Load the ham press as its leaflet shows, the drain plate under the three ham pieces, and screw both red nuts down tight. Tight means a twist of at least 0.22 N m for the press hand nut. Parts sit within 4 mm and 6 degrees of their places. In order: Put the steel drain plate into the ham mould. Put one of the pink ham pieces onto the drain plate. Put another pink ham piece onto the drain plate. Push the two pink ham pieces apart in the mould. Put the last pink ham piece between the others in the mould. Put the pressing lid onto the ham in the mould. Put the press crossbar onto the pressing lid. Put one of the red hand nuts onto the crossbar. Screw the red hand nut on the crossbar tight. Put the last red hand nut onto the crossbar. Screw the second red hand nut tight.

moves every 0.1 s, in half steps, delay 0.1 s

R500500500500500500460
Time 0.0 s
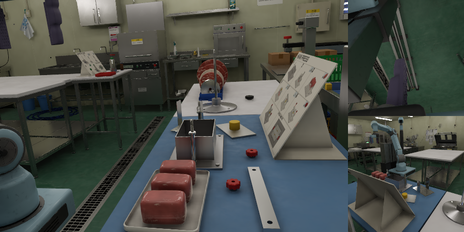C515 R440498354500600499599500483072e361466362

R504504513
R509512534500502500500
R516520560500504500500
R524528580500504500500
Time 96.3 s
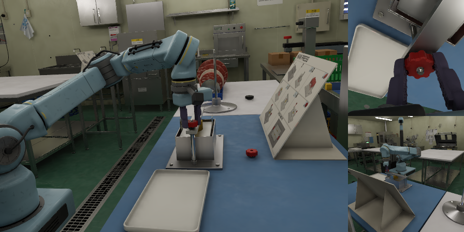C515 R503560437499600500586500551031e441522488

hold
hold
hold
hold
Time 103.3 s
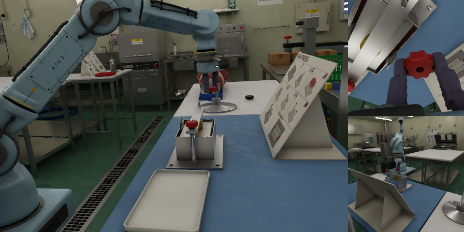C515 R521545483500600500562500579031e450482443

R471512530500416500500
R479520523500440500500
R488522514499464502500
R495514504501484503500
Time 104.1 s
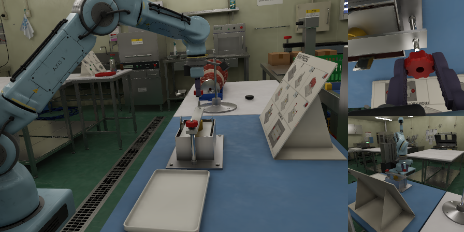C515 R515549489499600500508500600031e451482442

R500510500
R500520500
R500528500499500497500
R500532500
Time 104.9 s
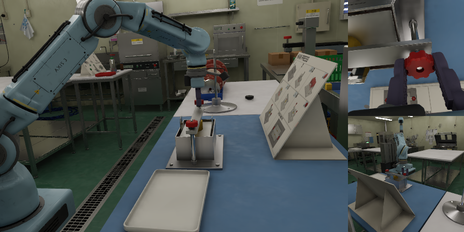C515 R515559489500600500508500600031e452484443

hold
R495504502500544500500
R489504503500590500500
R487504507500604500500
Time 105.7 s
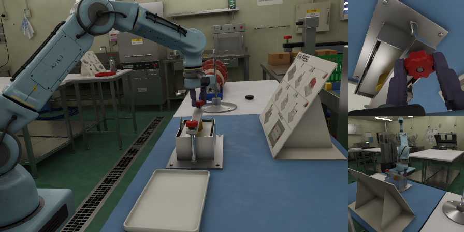C515 R512559492500600500594500535031e446483451

R499504515500608500500
R502504514500608500500e484512539
R504504513500608500500e486516540
R507502513500608500500
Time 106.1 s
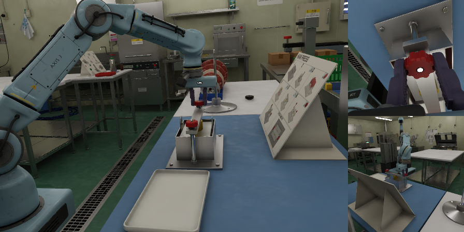C515 R512559495500600500590500456031e443485458

R511502510500608500500
R511502508500608500500
R512502506500608500500
R514502503500608500500
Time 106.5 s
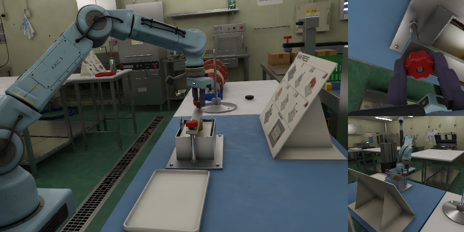C515 R515559497500600500530500404031e442490465

R513502500500608500500
R513502498501608498500
R513502496500608500500
R511502492500606500500
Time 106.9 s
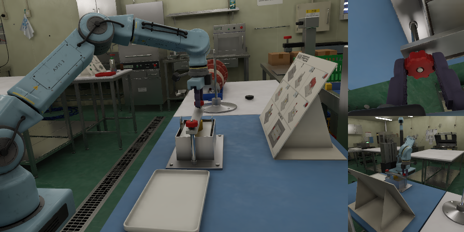C515 R518559496499600500451500413031e442495470

R510502489501608498500e494524529
R508502489500608500500e493528530
R505502487500606500500
R503502486500608500500
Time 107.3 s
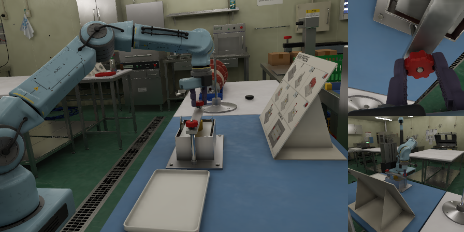C515 R519559494499600500403499476031e440500476

R500502487500606500500
R496502487500606500500
R495502488500604500500
R494502490500586500500
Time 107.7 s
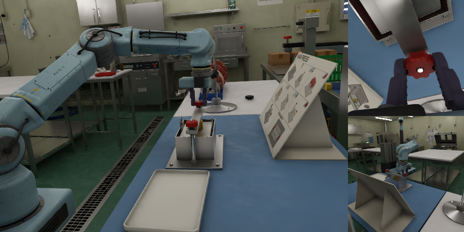C515 R519559491499600500415499553031e438505481

R495502493500564500500
R497502496500536500500
hold
hold
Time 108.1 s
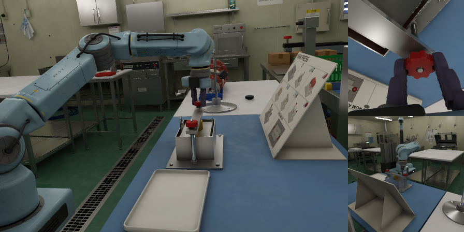C515 R518559490499600500435499576031e437507483

R500502500500500500514
hold
hold
hold
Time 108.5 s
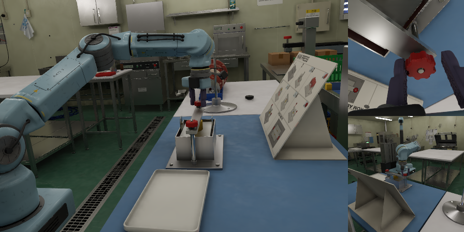C515 R518560490499600500436499576045e437507483

R500498500500498500500
R505498496500494500500
R510498494500482500500
R512500502500448500500e512494486
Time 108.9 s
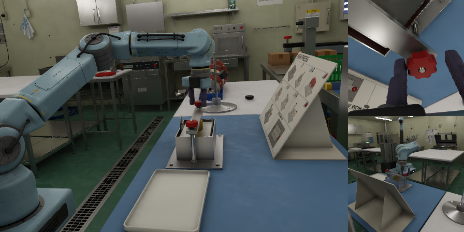C515 R519559489499600500430499572045e438506482

R510500512500414500500e515486481
R509500518500396500500e515480476
R507498517500394500500e513480475
R501500519500396500500
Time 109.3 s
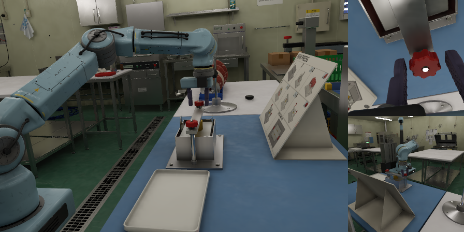C515 R521559492499600500400499507045e441503477

R496500521500396500500
R493500519500396500500
R492500516500396500500
R488500514500396500500
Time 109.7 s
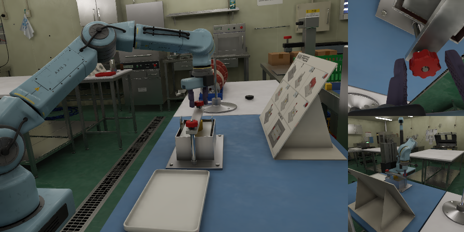C515 R520559496500600500425500433045e442498473

R485498512500396500500
R482500509500396500500
R480500503500394500500
R480500499500394500500
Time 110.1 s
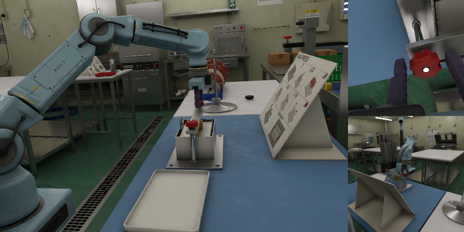C515 R516559498500600500496500400045e442492468

R481500497500396500500
R483500493500396500500e494476477
R483498489500396500500
R484500487500396500500
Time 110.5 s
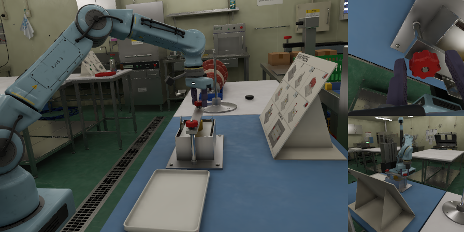C515 R512559497499600500569501428045e442487462

R489500483500396500500
R493500483500394500500
R496500482501394498500
R501500480501394498500
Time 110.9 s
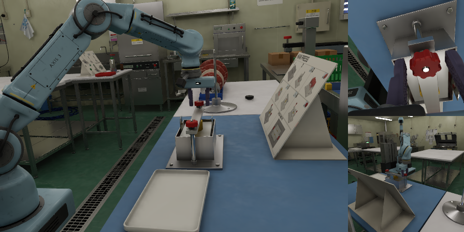C515 R510559493500600500600500500045e443483454

R504498479500396500500
R507500481500398500500
R511500483500396500500
R514500487500396500500
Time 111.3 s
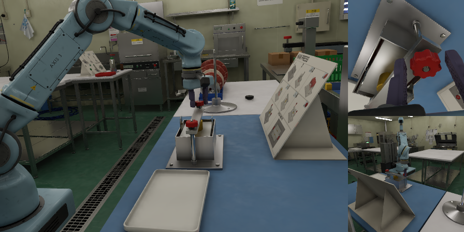C515 R512559489500600500569500572045e447481446

R516500490500398500500
R516500499500414500500
R512500506500438500478
R507502508500466500500
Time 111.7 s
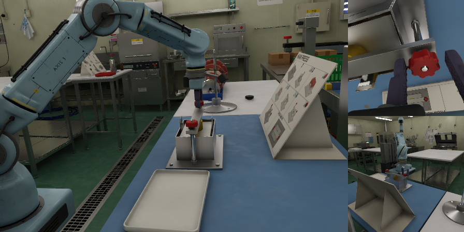C515 R515559489500600500512500599045e452483443

hold
hold
hold
hold
